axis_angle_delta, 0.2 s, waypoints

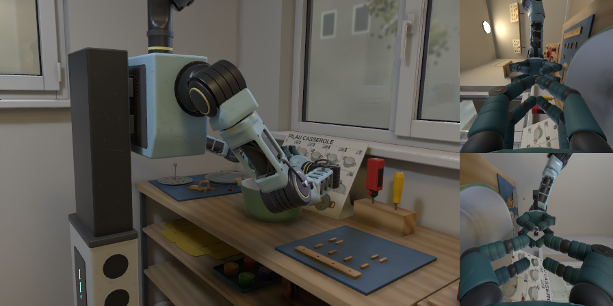R 506 58 205, -1 100 0, 0 0 100, 17, tips 19 -16 110, 19 17 109, -19 17 109, -19 -17 109. L 505 98 203, 1 -100 0, 0 0 -100, 0, tips 19 7 131, 19 -9 131, -19 -6 130, -19 6 130. Base. Camera -342 -890 446, 56 81 -16, 83 -56 1

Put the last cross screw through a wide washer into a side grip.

right position: 0.0 0.1 0.0; thumb: 0.0 0.0 0.0; index: 0.0 -0.1 0.1; middle: 0.0 0.0 0.0; ring: 0.0 0.0 0.0
left position: 0.0 0.1 0.0; rotation: 0.98 -0.20 0.07 0.4; thumb: 0.0 -0.7 -0.3; index: 0.0 1.0 -0.5; middle: 0.0 0.8 -0.4; ring: 0.0 -0.8 -0.4
base: 0.0 0.0 0.0
